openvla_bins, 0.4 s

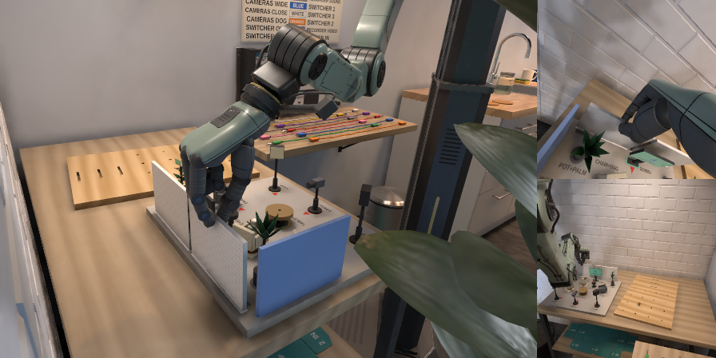R -77 52 528, -10 93 36, -87 10 -49, 0, tips 20 47 147, 22 67 149, 8 54 76, -14 52 67. Base. Camera 397, 5 -92 -40

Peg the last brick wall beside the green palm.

128 131 129 128 128 128 0 128 128 128 128 128 128 128 128 128 128 128 128 128 128 128
